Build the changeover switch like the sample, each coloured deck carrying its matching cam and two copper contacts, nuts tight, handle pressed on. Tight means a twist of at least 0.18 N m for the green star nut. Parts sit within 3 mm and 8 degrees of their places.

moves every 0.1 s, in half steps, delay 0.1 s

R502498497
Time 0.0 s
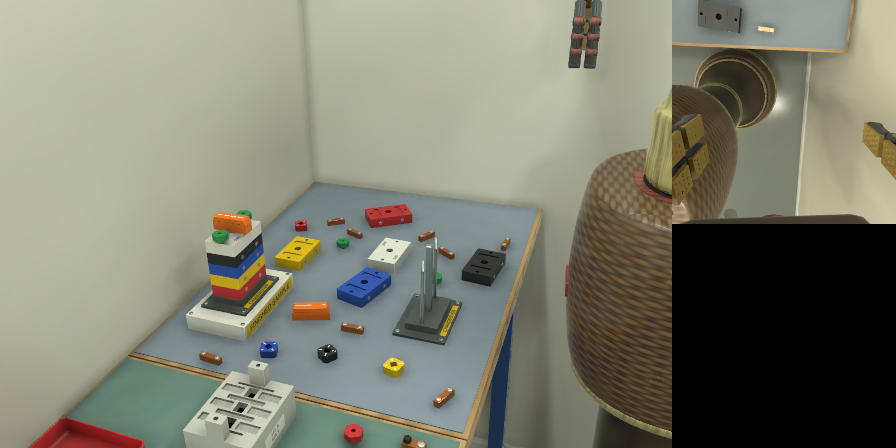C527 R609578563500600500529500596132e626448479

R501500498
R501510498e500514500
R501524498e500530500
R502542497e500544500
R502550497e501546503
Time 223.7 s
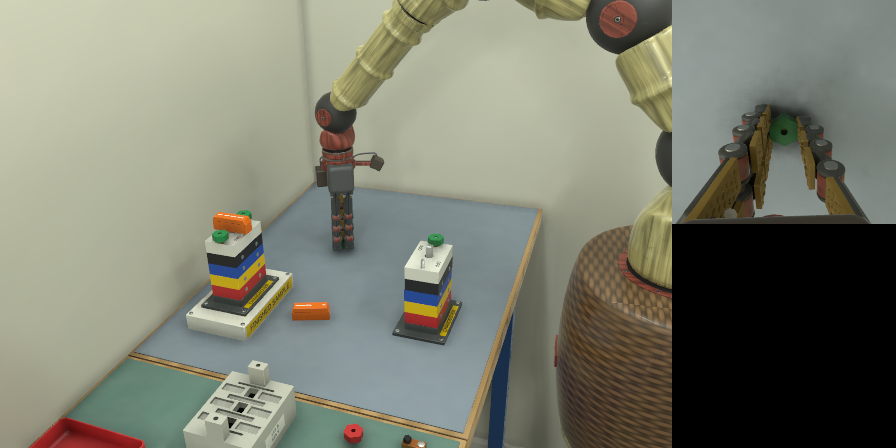C527 R494670567500600500487500599023e558529522

R502496497500500500504
hold
R501496498
hold
hold
R503474495500496500490
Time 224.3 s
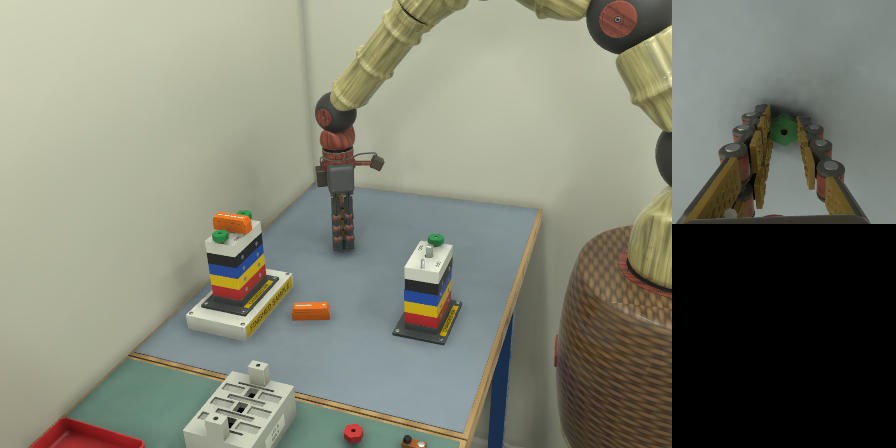C527 R494670567500600500487500599023e558529522

R507450485500488500500
R516424460500470500500
R530416431500450500500
R540414409500426500500
R546420396498410499500
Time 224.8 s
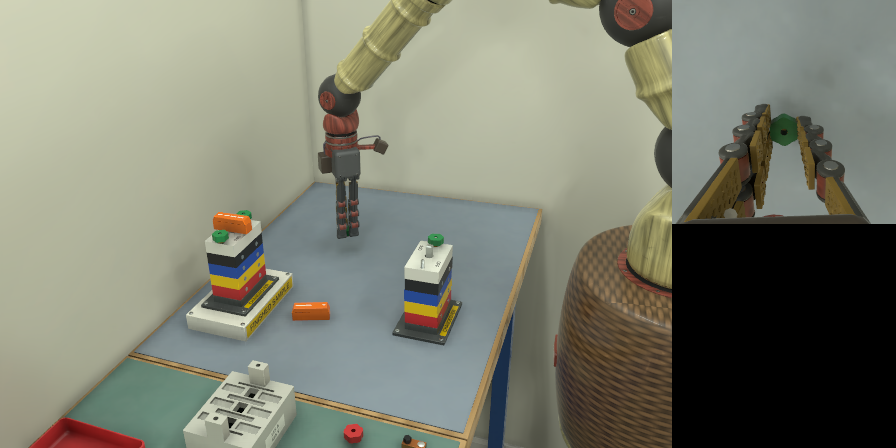C527 R497658561499600500468500595023e564518516

R545432393499400497500
R543438397499398497500
R543446399497396498500
R544450402497396498500
R545452401498394499500
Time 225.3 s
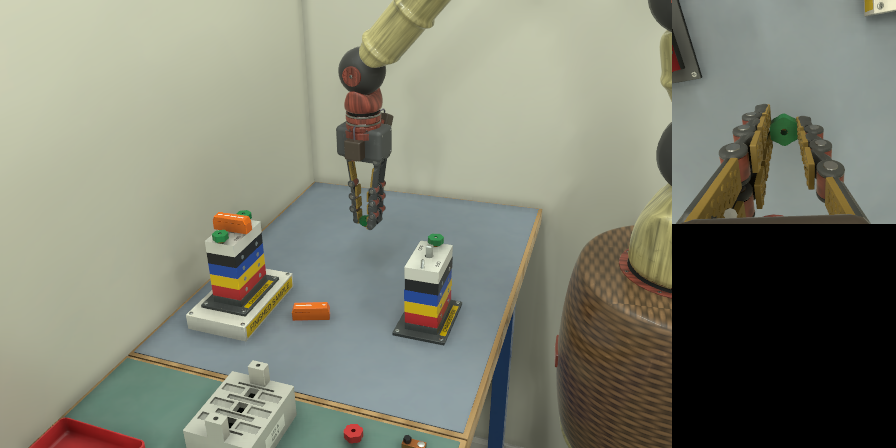C527 R509640533500600500405500533023e580499496

R546454396498394499500
R547454390498396499500
R550458385499400497500
R553462382498410499500
R551470383497424498500
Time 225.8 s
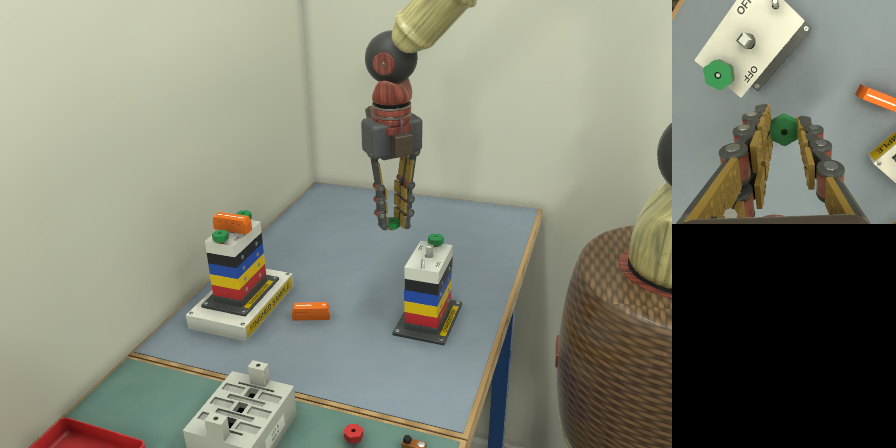C527 R519630510500600501411500455023e594491483

R544486402497446498500
R533504426497468498500
R520520458
R508526484498496499500
R504518498
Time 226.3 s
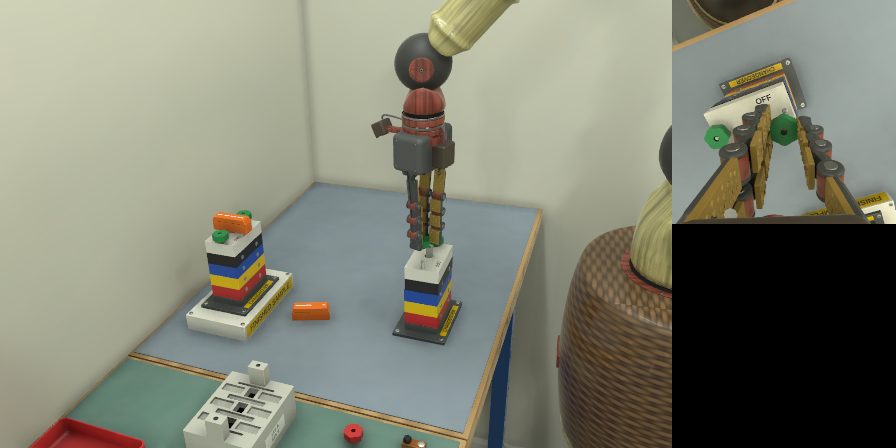C527 R529629488501600500436501423023e603488475

hold
hold
hold
hold
hold
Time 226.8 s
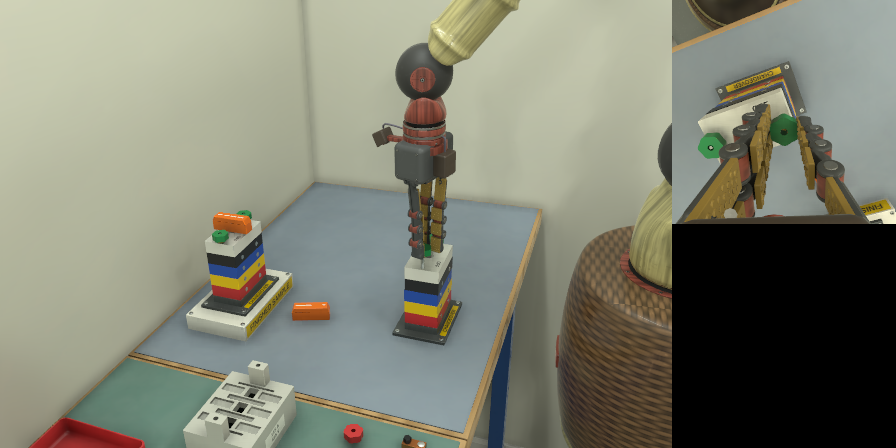C527 R529631487501600500436501423023e603489475

hold
hold
R502496504
R504498505
hold
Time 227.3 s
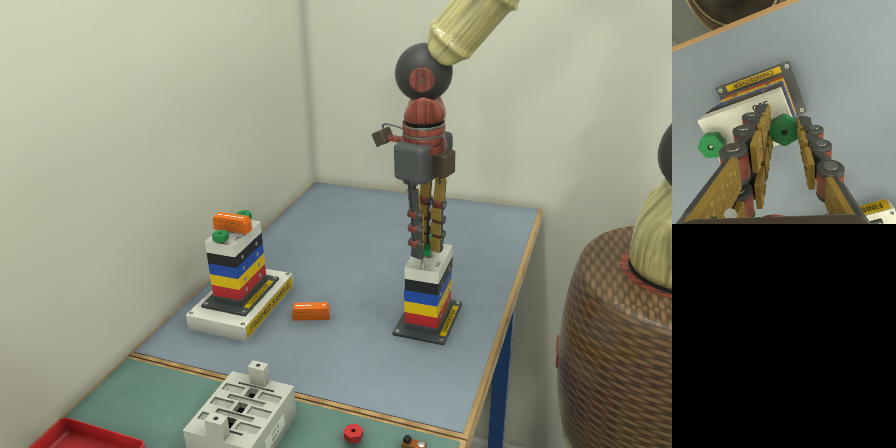C527 R529631488501600500436501423023e603489475

R503498502
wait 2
R502498501
R503504502
R503508502499502502500
R503510502
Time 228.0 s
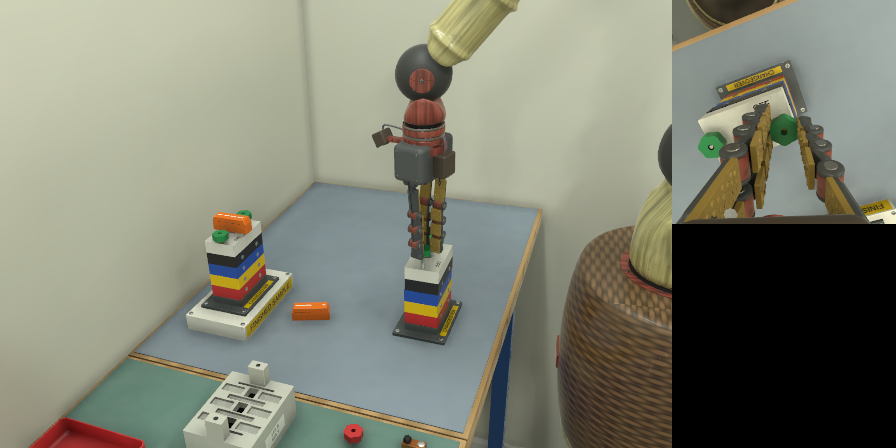C527 R529632488501600500436500423023e602489476

R502510501
R503510499
R503510499
R503510502
R503506502
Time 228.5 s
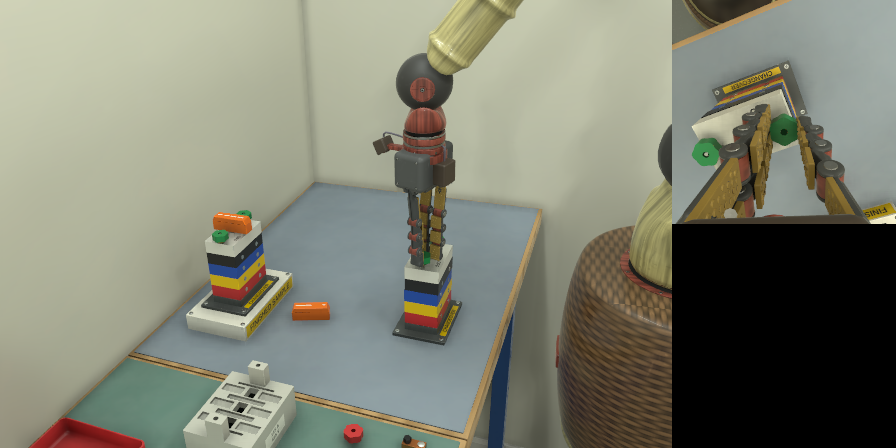C527 R529636488500600500436500423023e600490476

hold
hold
R503498502500548500504
R503498502500596500500
R503498502500624500500
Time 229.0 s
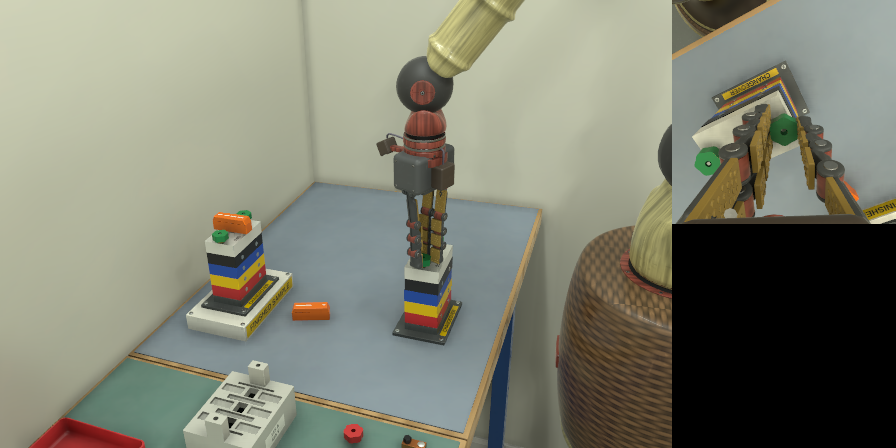C527 R529636488500600499416500446023e600490476

R503498502501626498500
R503498502501628498500
R505498503501628498500
R505498503500626500500
R506498502501626498500
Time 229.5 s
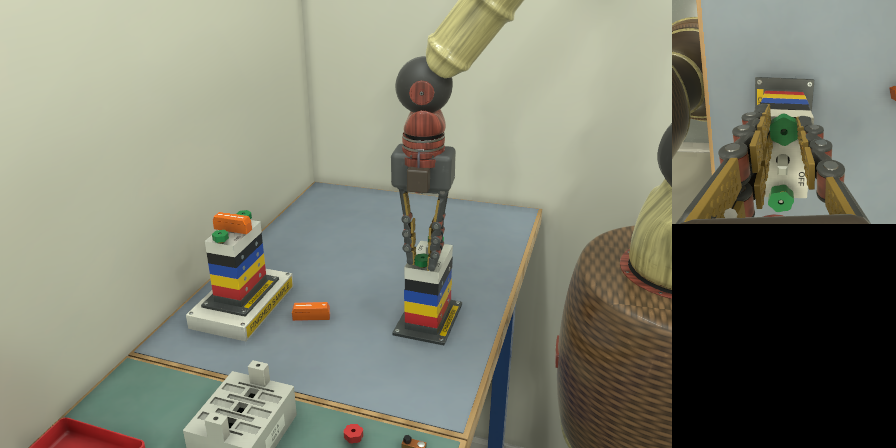C527 R528636488500600500413500549023e600490476

R508498503501628498500
R508498503501628498500
R509498501500626500500
R509498501500626500500
R509498501498628499500
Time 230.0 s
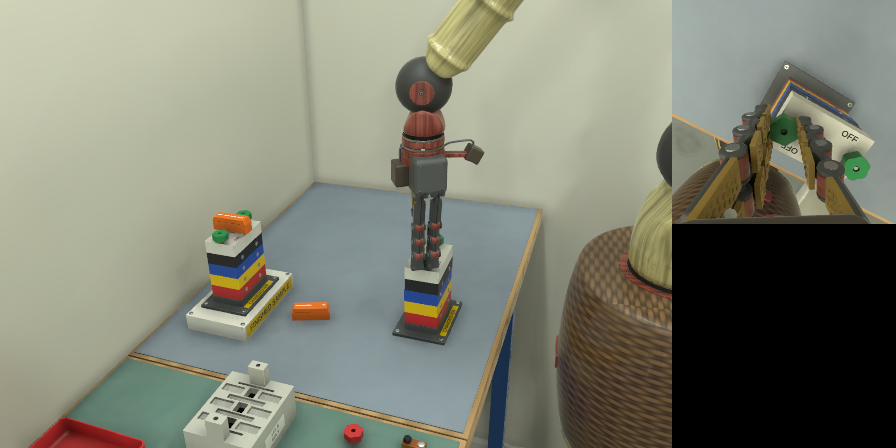C527 R528636488499600500503500600023e600490476

R510498499499628497500
R508498498499628497500
R508498498498626499500
R508498498498626499500
R507498497498628499500
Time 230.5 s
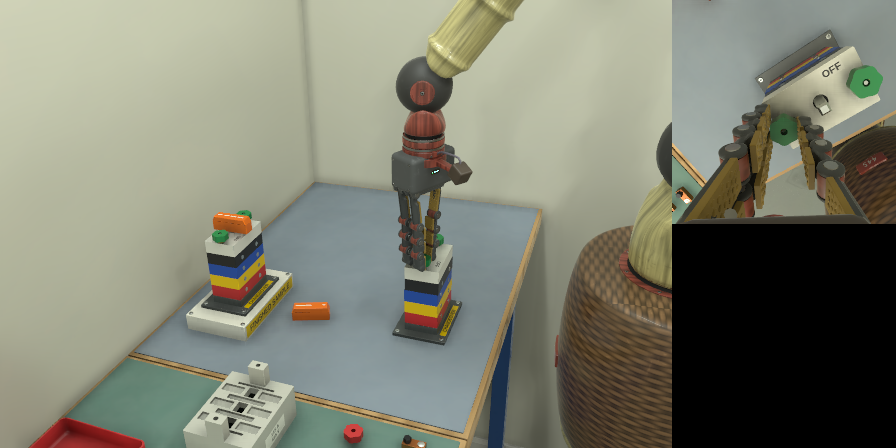C527 R528636489500600500585500553023e600490476

R507498497498628499500
R507498497498628499500
R505498496498626499500
R505498496500626500500
R505498496500628500500
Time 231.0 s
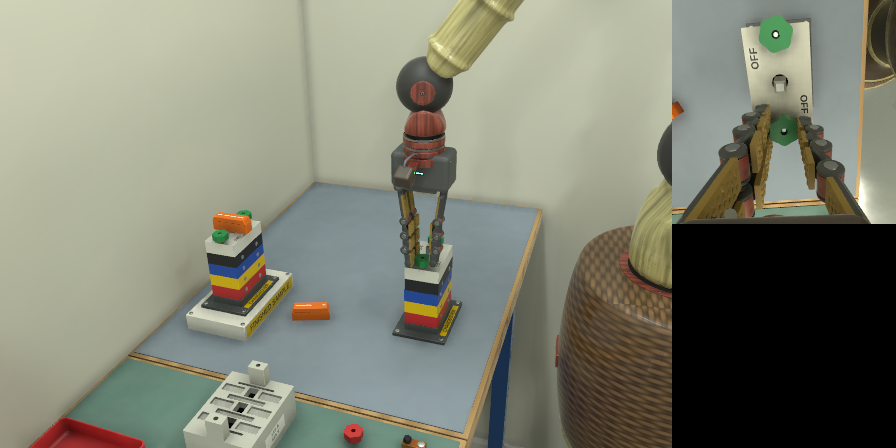C527 R529636489500600500580500441023e600490476

R504498498500620500510
R504498498500582500507
R504496498500538500500
R503486499
R503476499498494499500
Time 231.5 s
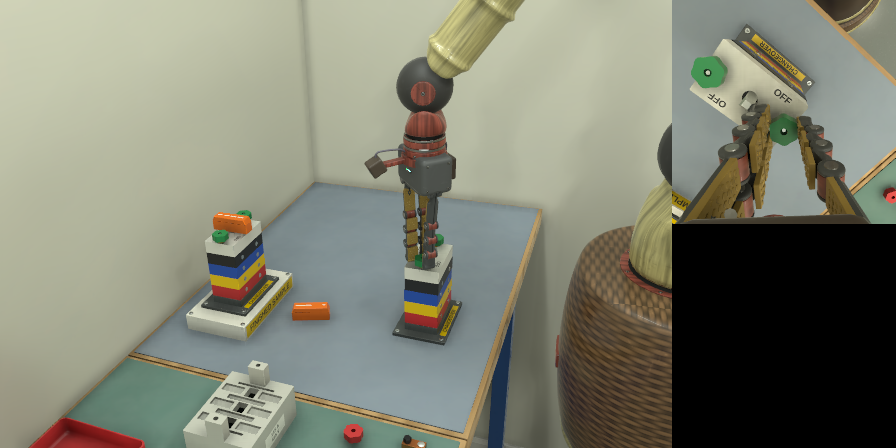C527 R529636488501600500533500406028e600490476

R502478501497452501500
R502488501499406502500
R502496501500380500500
R502496501500374500500
R502498501500374500500
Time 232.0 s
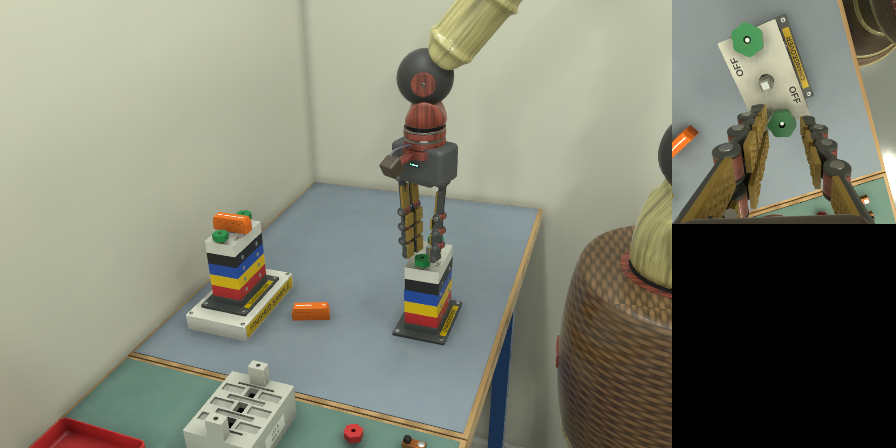C527 R529633488501600500588499453030e601489476

R503496502500374500500
R503498502500374500500
R503496502498374499500
R502498501498374499500
R502496501500374500500
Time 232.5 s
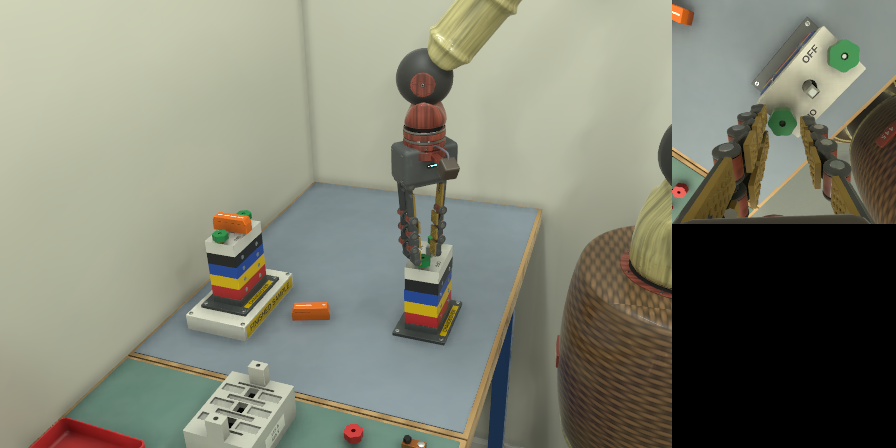C527 R529633488501600500583499556030e601489476

R502496501499374502500
R503496502499374502500
R503498502500376500500
R503498502500374500500
R502496501500374500500
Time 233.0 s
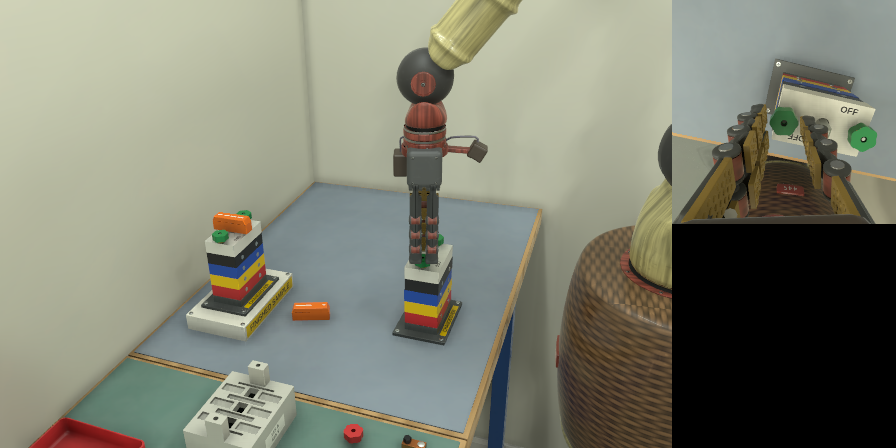C527 R529633488500600500489500599030e602489476

R502496501500374500500
R502496501500374500500
R502498501498374499500
R502498501498374499500
R503498502500376500500
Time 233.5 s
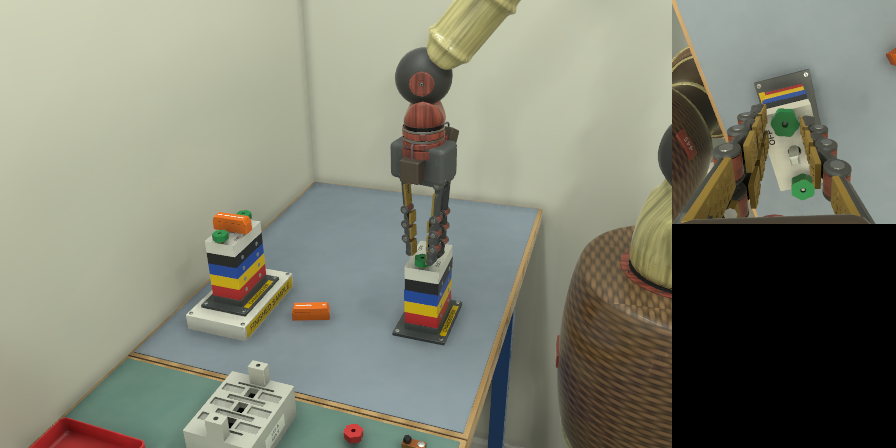C527 R529633488501600500407501537030e601489476

R503496502499374502500
R503496502499374502500
R502496501499374502500
R502498501500382500500
R502510501500422500500
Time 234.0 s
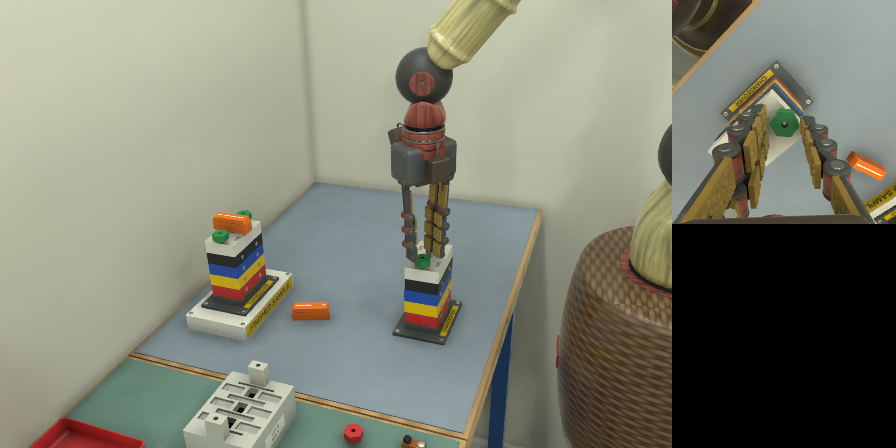C527 R529633488500600500423500436030e601489476

R502520501500468500488
R503516502500492500500
R502504501
R504498500499498502500
hold
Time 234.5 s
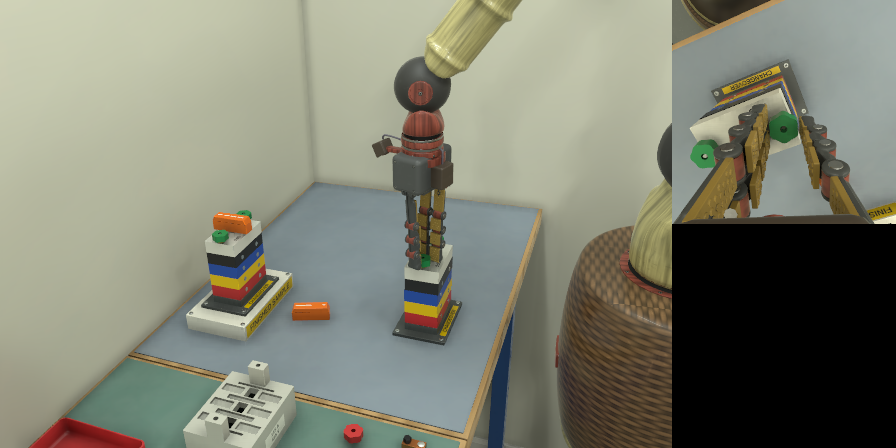C527 R529636488501600500434500425023e599490476

hold
R503496499500548500500
R503496499500596500493
R504498500500624500500
R504498500500626500504
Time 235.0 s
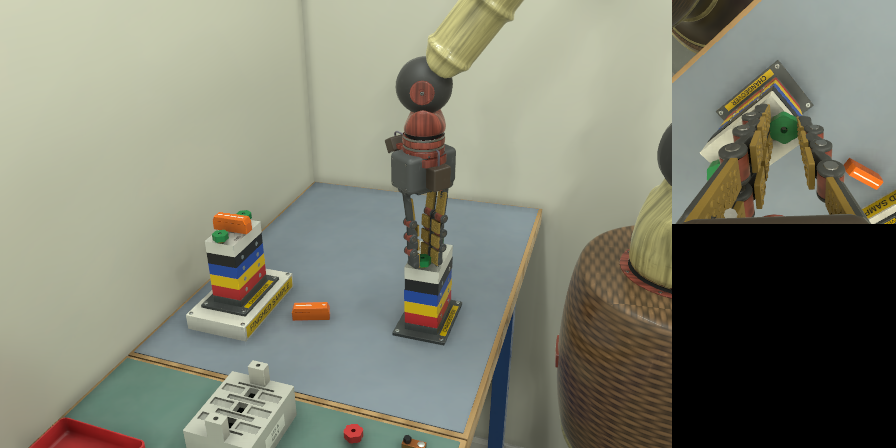C527 R529636488500600500406500467023e599490476

R503498499500626500500
R503498499500626500500
R503498499500626500500
R503498499500626500500
R504498500500626500500
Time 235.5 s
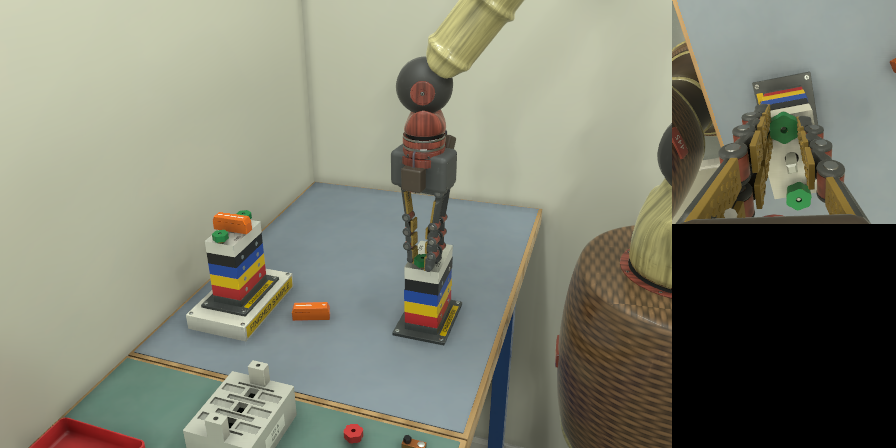C527 R529636488500600500427500568023e599490476

R504498500500626500500
R504498500500626500500
R504498500500626500500
R504498500500626500500
R504498500498626499500
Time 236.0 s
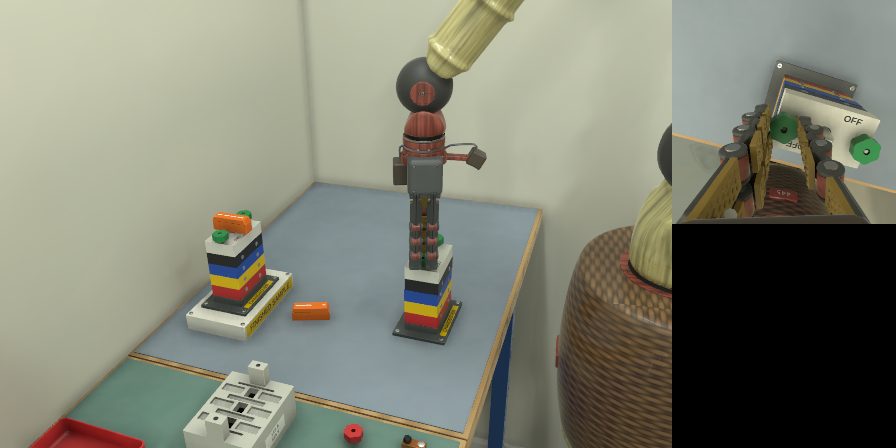C527 R529636488500600500526500597023e599490476

R504498500500626500500
R504498500500626500500
R504498500500626500500
R504498500500626500500
R504498500500626500500
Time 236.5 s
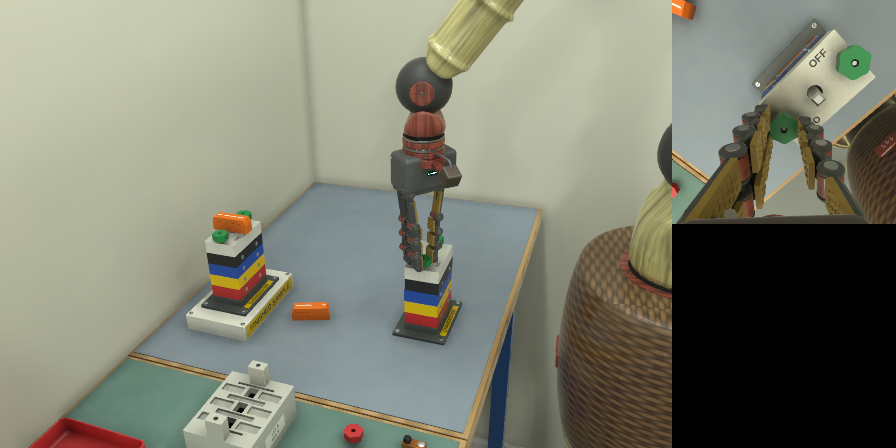C527 R529636488500600500598500522023e599490476

R504498500500626500500
R504498500500626500500
R504498500500626500500
R504498500500626500500
R504498500500618500510
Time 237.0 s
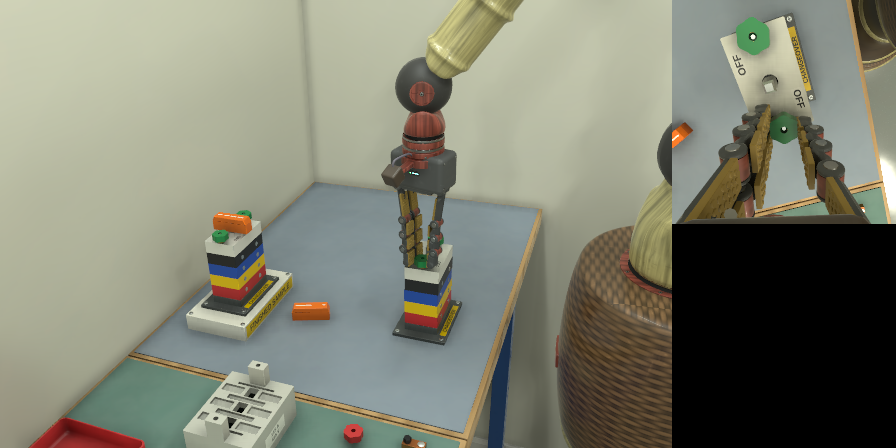C527 R529636488500600500565500424023e599490476

R504498500500580500507
R504496500500538500500
R504484500
R502474501500494500500
R501476503500452500500
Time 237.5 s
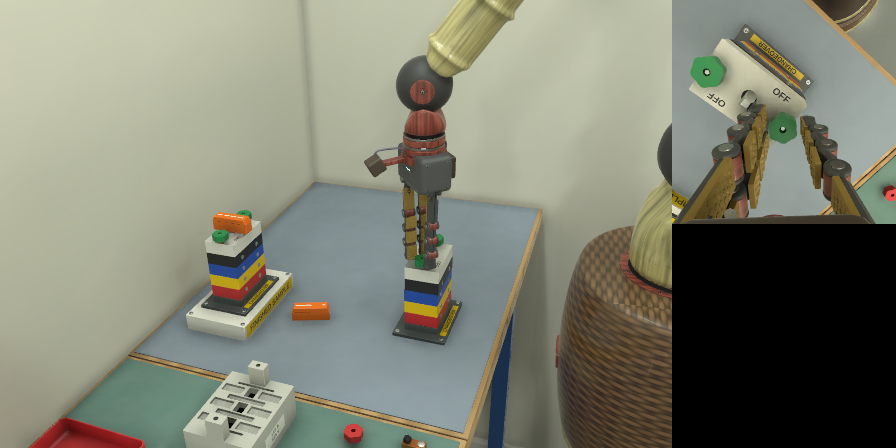C527 R529635488500600500533500406030e600490476

R501490503500406500500
R502498501500378500500
R502498501498374499500
R503496502498374499500
R503496502497374501500
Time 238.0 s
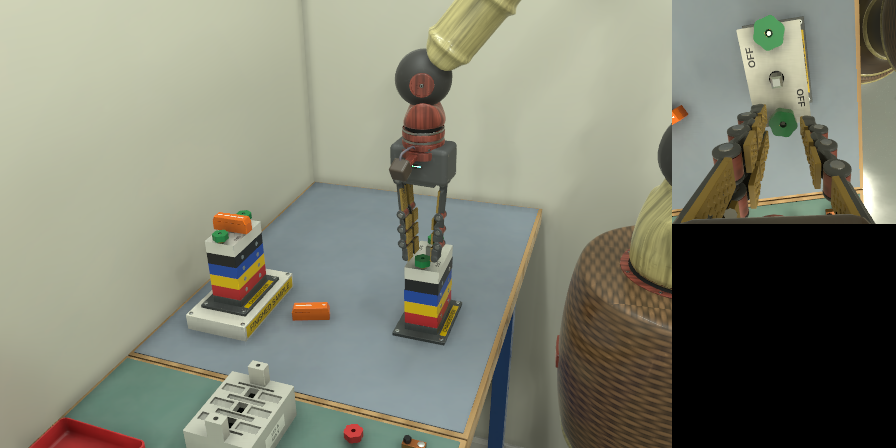C527 R529633488501600500596499473030e601489476

R503496502499374502500
R502498501499374502500
R502498501500374500500
R502498501500374500500
R502496501500374500500
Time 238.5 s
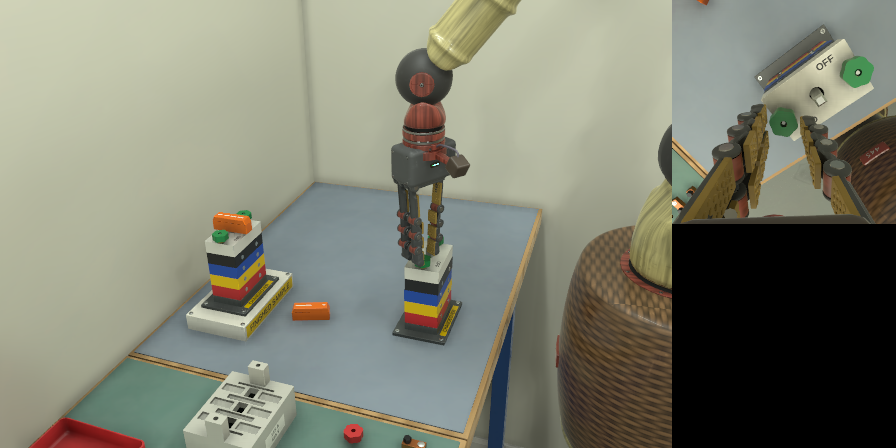C527 R529633488501600500576500565030e601489476

R503496502500374500500
R504496500500374500500
R503498502500374500500
R502498501500374500500
R502498501498374499500
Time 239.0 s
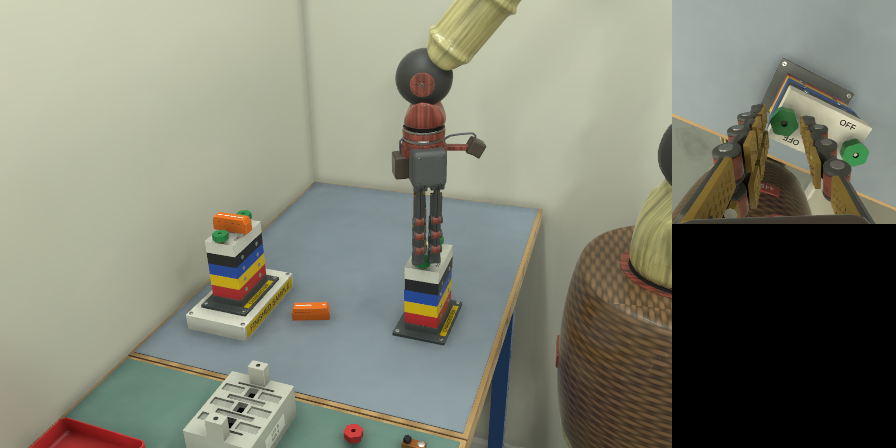C527 R529633488500600500467500595030e601489476

R502496501498374499500
R503496502499374502500
R503496502499374502500
R504498500499374502500
R502498501500374500500
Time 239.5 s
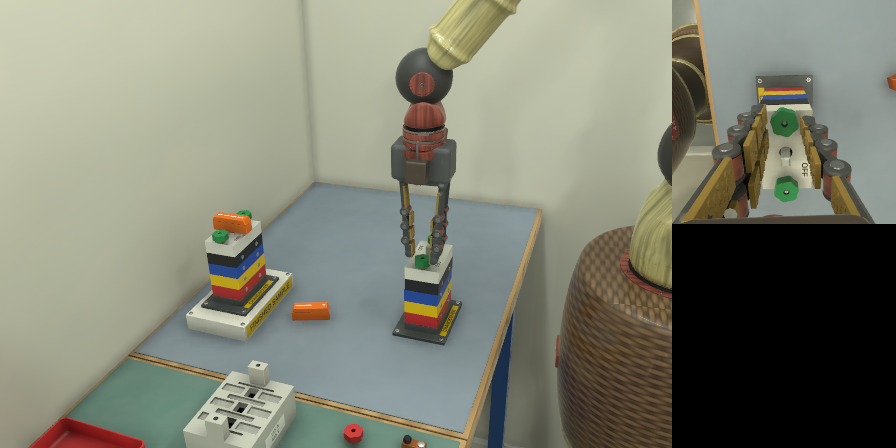C527 R529633488500600500401500515030e601489476

R502498501500374500500
R502496501500374500500
R504498500500382500500
R504510500500422500500
R503520502500466500488
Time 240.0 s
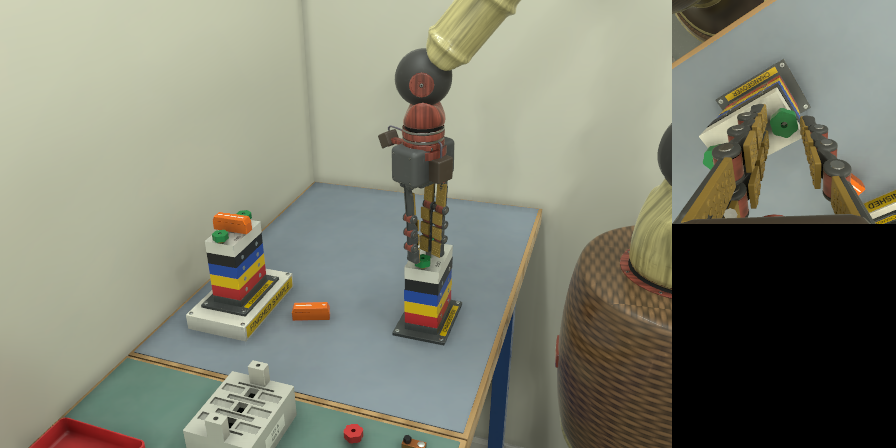C527 R529634488501600500432501427030e601489476

R502518501499492502500
R501504503499496502500
hold
R504496500
hold
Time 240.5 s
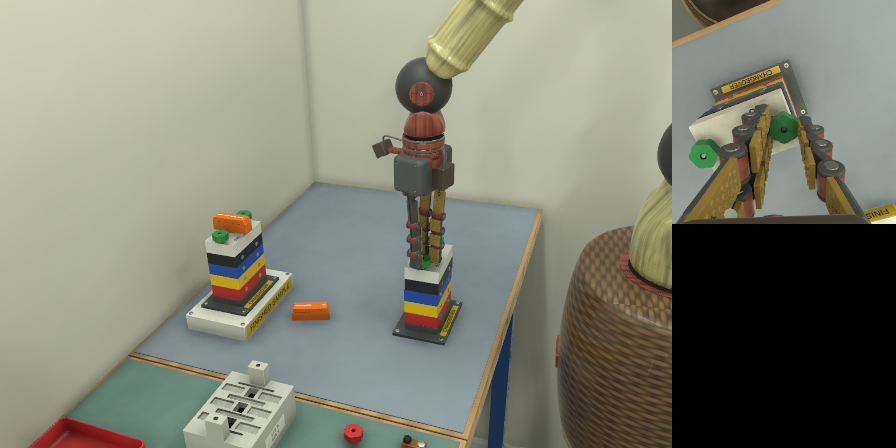C527 R529637488500600500436500423023e599490476

hold
R504496500500548500493
R504496500500598500500
R504496500500626500500
R504496500500626500504
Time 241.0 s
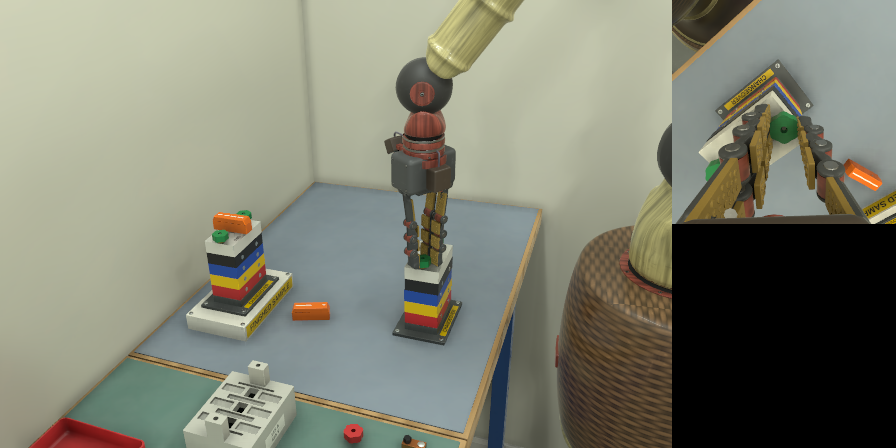C527 R529637488500600500410500456023e599490476

R503496499500626500500
R503496499500628500500
R503496499500628500500
R503498499500628500500
R503498499500628500500
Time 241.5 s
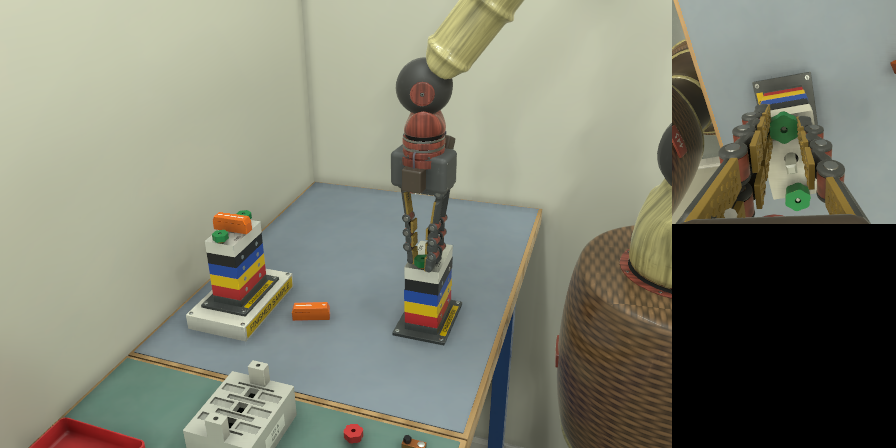C527 R529637488500600500419500559023e599490476

R503498499500628500500
R502498501500628500500
R502498501500626500500
R502498501500626500500
R502498501500626500500
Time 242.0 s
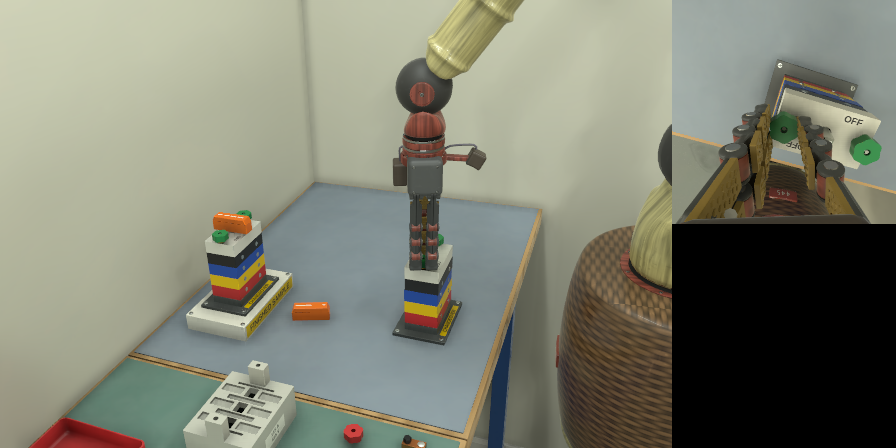C527 R529637488500600500525500597023e599490476

R502498501500626500500
R502498501500626500500
R503498502500626500500
R503498502500628500500
R503498502500628500500
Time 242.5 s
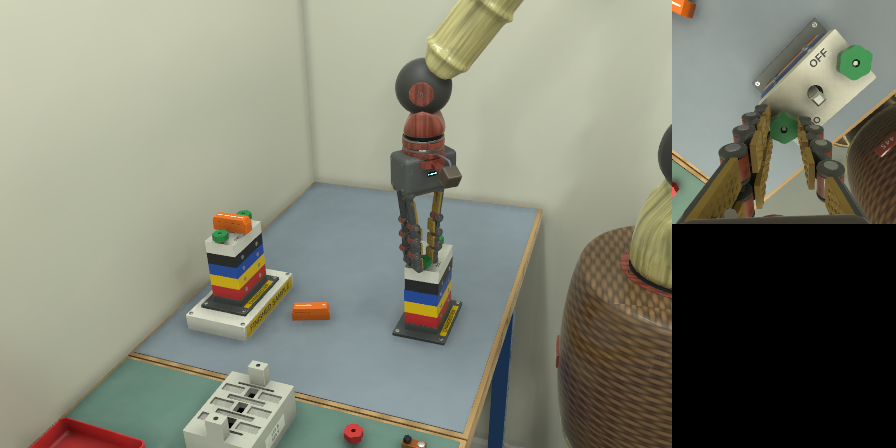C527 R529637488500600500597500522023e599490476

R503498502500626500500
R503498502500626500500
R504498500501626498500
R504498500501626498500
R504498500501618498510
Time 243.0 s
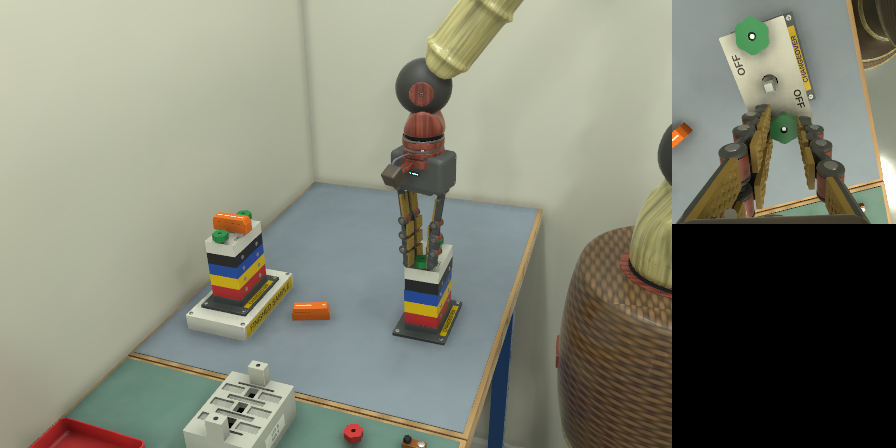C527 R529637488500600499565499424023e599490476

R504498500500580500507
R504496500500538500500
R504484500
R504474500501492498500
R502476501500450500500
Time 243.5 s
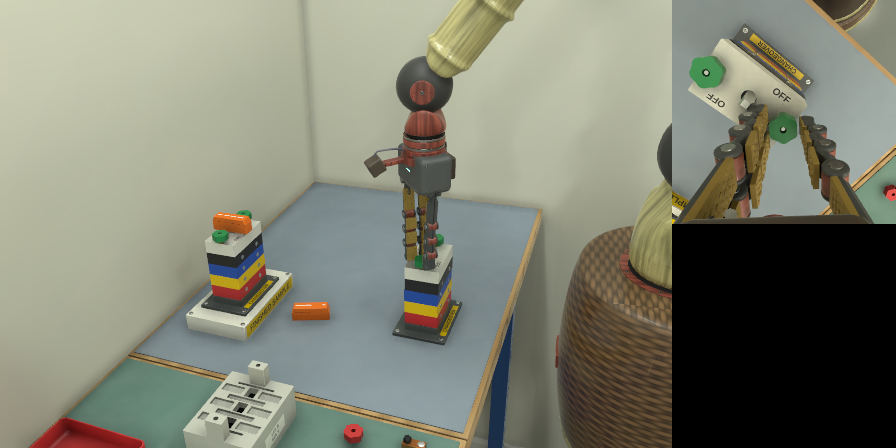C527 R529635488500600500534500406030e601489476

R502488501500406500500
R501496503500380500500
R501498503500374500500
R502498501498374499500
R502496501498374499500
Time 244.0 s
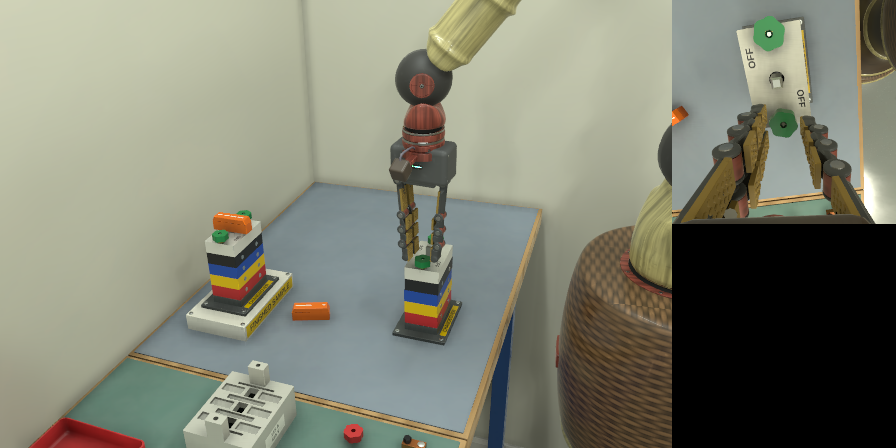C527 R529634488501600500596499473030e601489476

R503496502499374502500
R503496502499374502500
R504496500500374500500
R502496501500374500500
R502498501500374500500
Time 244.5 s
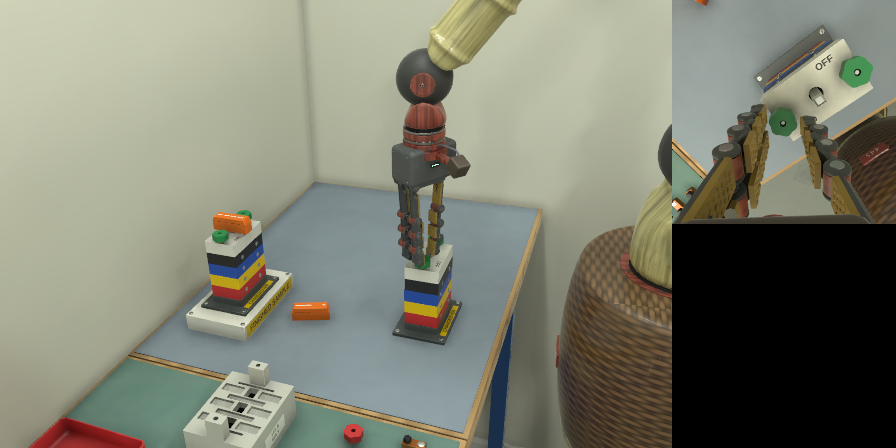C527 R529633488500600500569500573030e601489476

R502498501498374499500
R503498502498374499500
R503496502500374500500
R503496502499374502500
R503496499499374502500
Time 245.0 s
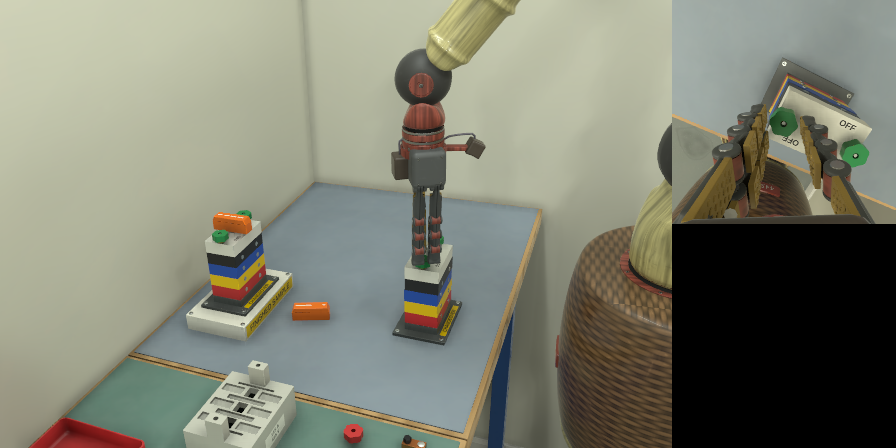C527 R529633488500600500468500595030e601489476

R502498501500374500500
R502498501500374500500
R502496501500374500500
R503496502500374500500
R503496502500374500500
